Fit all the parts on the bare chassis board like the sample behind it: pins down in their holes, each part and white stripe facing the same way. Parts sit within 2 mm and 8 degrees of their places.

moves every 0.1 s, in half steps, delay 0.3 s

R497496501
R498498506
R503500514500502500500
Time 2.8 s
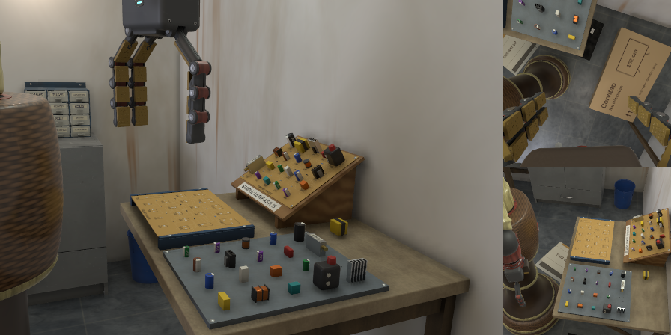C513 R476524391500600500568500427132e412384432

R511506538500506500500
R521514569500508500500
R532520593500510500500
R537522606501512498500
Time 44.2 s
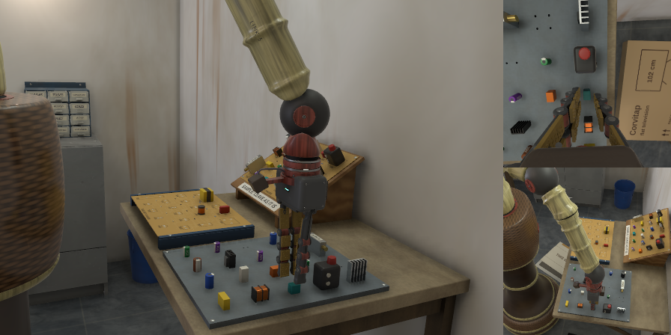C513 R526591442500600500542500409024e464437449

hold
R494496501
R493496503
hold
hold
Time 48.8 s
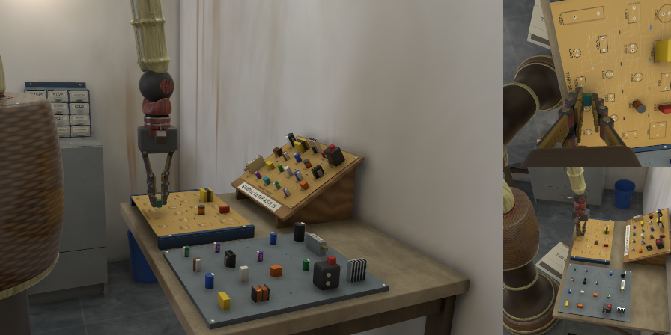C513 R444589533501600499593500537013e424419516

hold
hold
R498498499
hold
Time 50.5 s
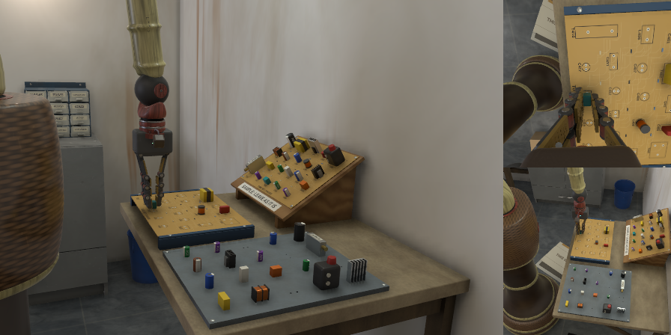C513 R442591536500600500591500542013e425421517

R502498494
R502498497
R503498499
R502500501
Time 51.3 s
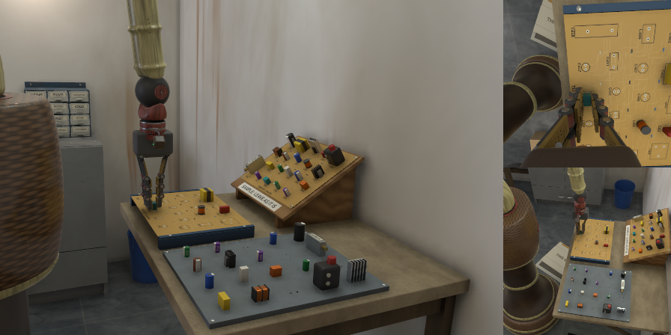C513 R442592536500600500591500542013e425422518

hold
hold
R499498497
hold
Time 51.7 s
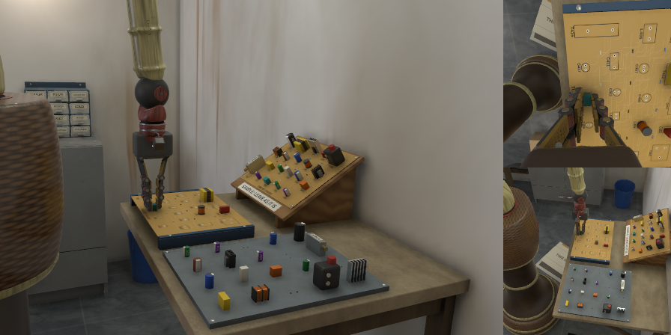C513 R442593536500600500591500542013e426422518

hold
hold
hold
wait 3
R499496497500500500510
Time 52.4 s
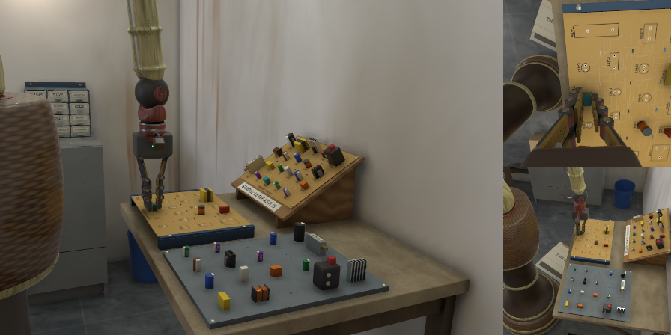C513 R442593536500600500591500542013e426422518

hold
hold
hold
hold
hold
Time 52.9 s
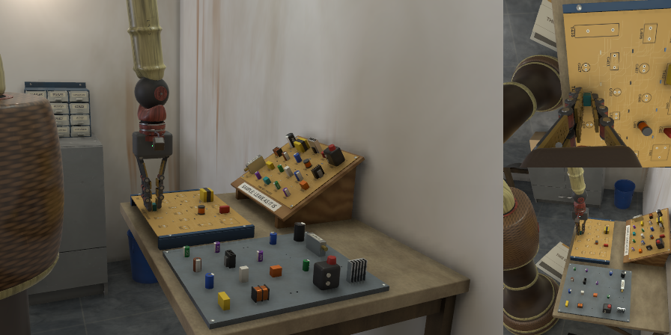C513 R442592536500600500591500542013e426422518

hold
hold
hold
R499490497
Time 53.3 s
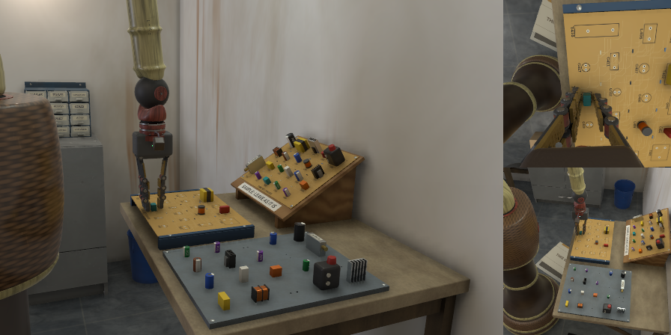C513 R442592536500600500591500542023e426422518

R501478496
R506454487
R512436472
R527426441
R541426412
R554430394
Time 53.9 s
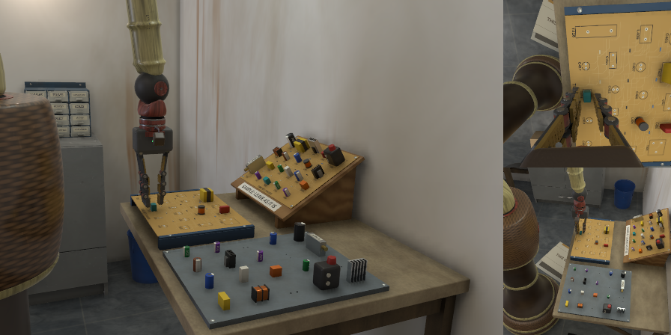C513 R443586534500600500591500542023e423415513

R557438384
R558458380
R558478380
R557492382
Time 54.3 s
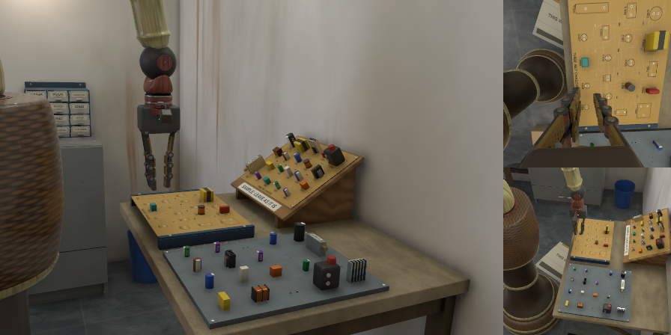C513 R452571515500600501591500542023e425402493

R557496382
R558500380
R558506380
R555518381
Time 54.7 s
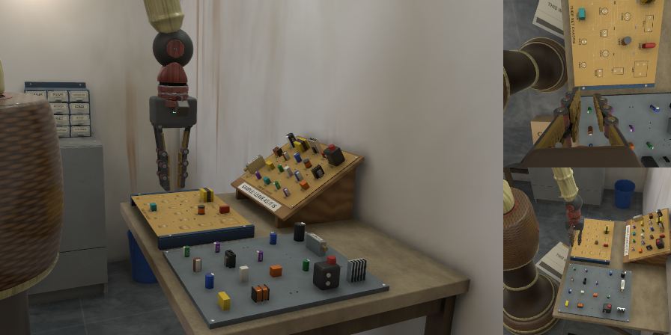C513 R465567490499600502591500542023e431400476

R554532382
R555546381
R556556383
R553562384
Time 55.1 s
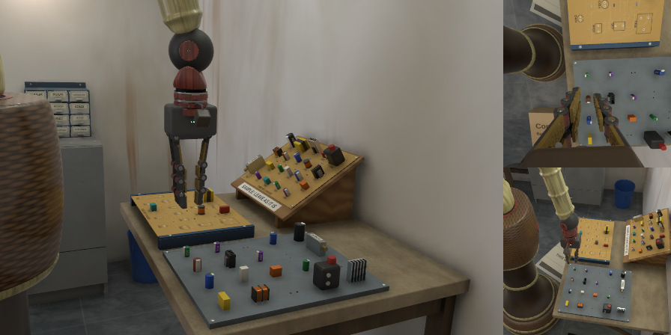C513 R477569465499600502591500542023e439406460

R551560390
R541554409
R528544437
R512528467
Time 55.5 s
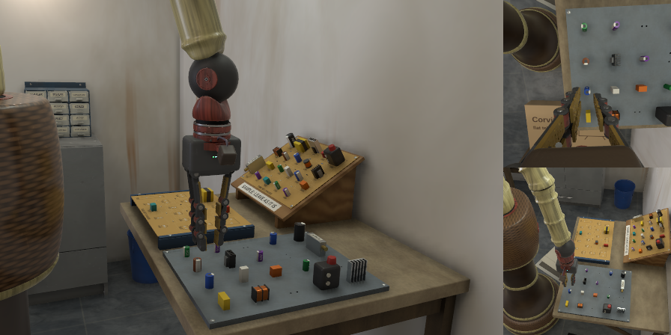C513 R490582440499600502591500542023e449419444

R502514489497500498500
R498504499
hold
hold
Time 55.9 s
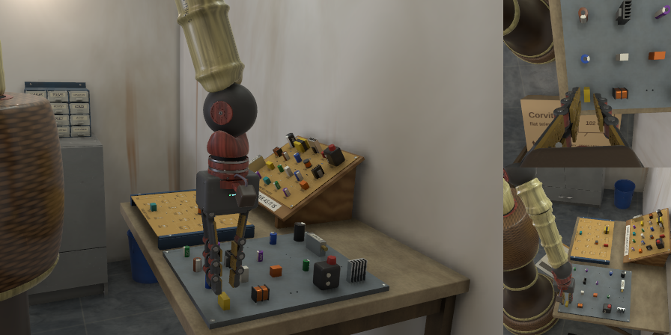C513 R495590428499600501591500542023e453426438

hold
hold
hold
R495496504
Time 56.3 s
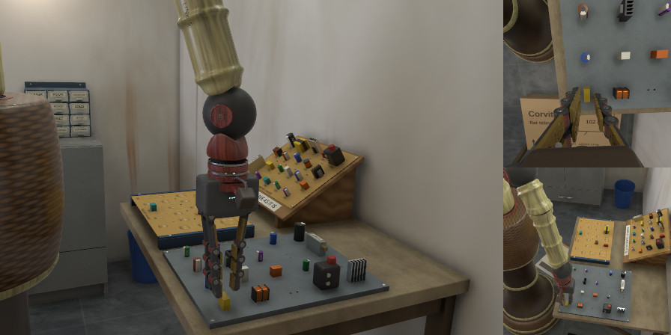C513 R495591428500600500591500542023e453427438

hold
R496496502
hold
hold
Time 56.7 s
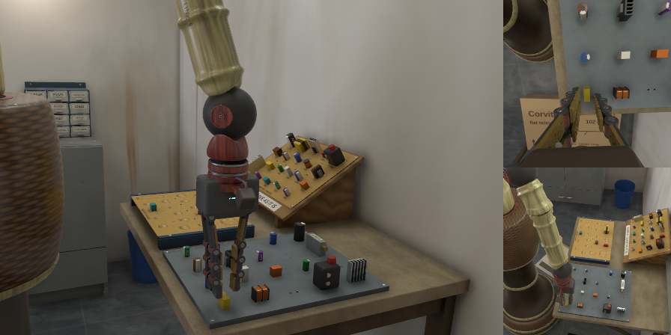C513 R495591428500600500591500542023e453427439

R497504501
R497514501
R496522499
R496522499500500500477
R496516499
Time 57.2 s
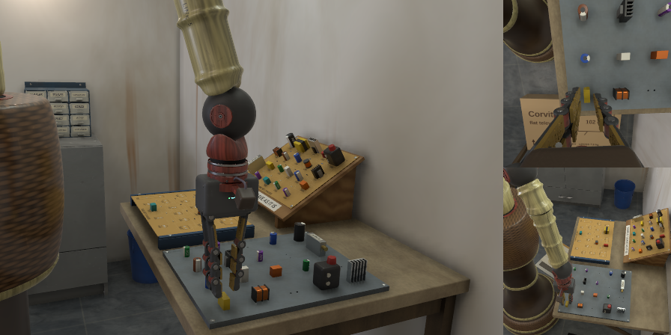C513 R495592428500600500591500542023e454428439

R498508499
hold
R497500501
hold
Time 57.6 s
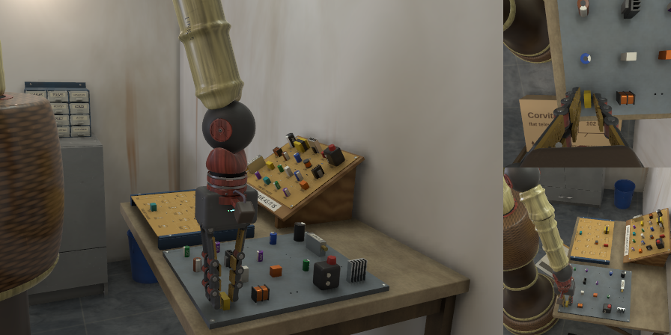C513 R495596428499600500591500542023e455432438

R497500501
hold
R497502501
hold
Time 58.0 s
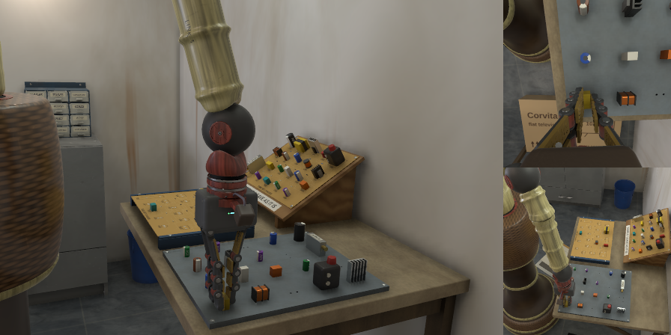C513 R495597428499600500591500542012e456432438

hold
R497496501
R497490501
R497476501
R496462507
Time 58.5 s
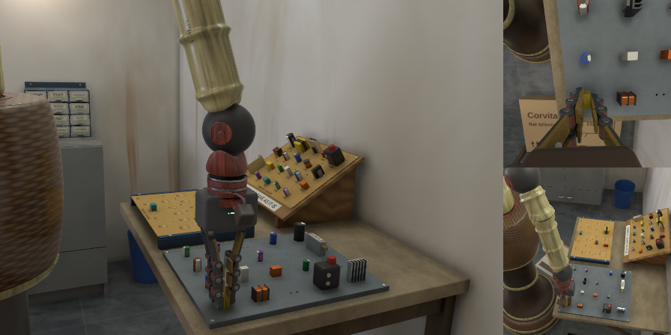C513 R495597428499600500591501542011e456432438

R487454527
R477454552
R467456582
R459458605500500500500
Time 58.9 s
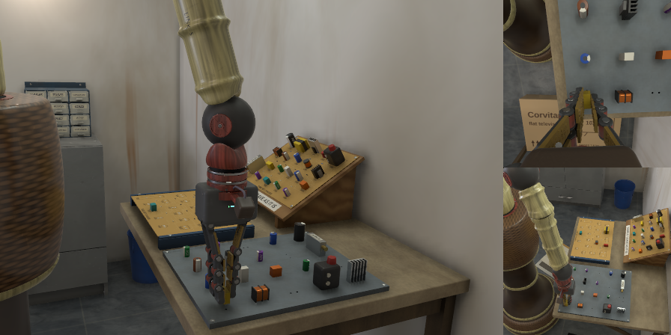C513 R495592429500600500591500542011e453426440

R454468616
R451482617
R453492615
R453496615
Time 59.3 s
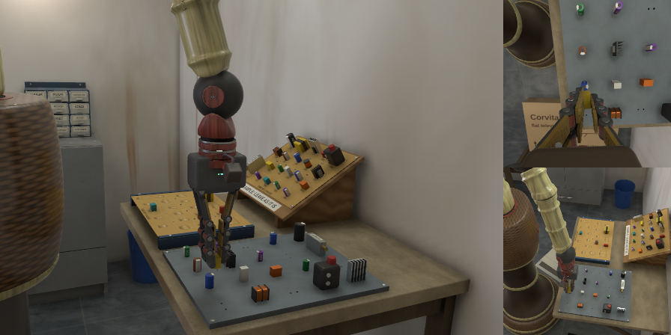C513 R487583448500600499591500542011e448417455

R451498617
R453498618
R453496618
R453496618
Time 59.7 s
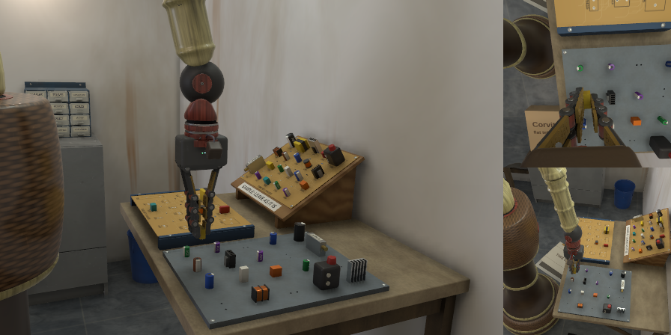C513 R478582473500600499591500542011e444414472

R453498618
R453498618
R453500618
R453504618
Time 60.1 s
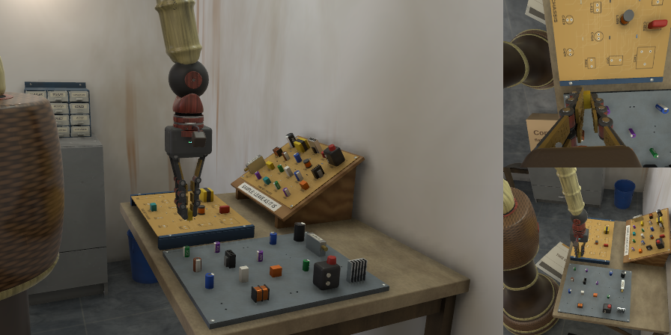C513 R468582499500600499591500542011e438413490

R455510619
R453516618
R454520616
R458522611
